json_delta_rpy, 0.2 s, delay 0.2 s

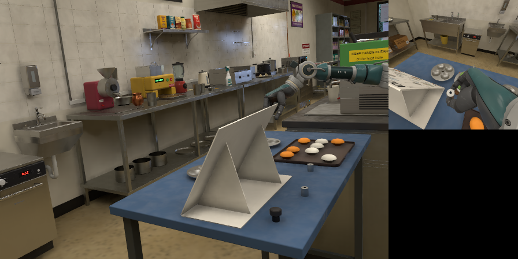R 561 -217 202, -4 54 -84, 100 6 -1, 8, tips 15 29 124, 16 60 125, 7 44 63, -10 42 56, -22 41 51. Base. Camera 63 1018 440, 56 -80 -20, -83 -55 -9

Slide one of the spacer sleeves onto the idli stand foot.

{"arm": {"position": {"x": 46.0, "y": -13.4, "z": 7.7}, "rotation": {"roll": 0.1, "pitch": -0.1, "yaw": -4.4}, "grip": 0.00}}
